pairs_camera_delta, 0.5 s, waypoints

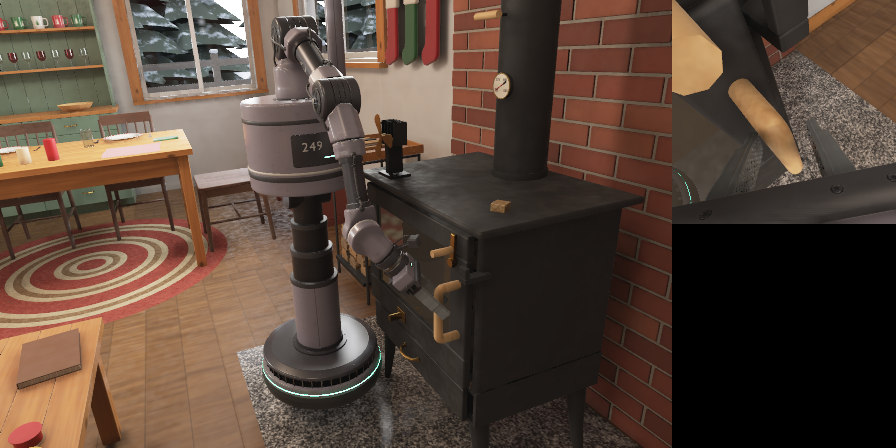R 254 197 1131, 73 66 15, -14 36 -92, 50. Camera 1249, -7 -94 -35

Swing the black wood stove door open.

position x=+1 y=+1 z=+0 rotation rx=-0.3 ry=+0.4 rz=+0.0 grip=-32
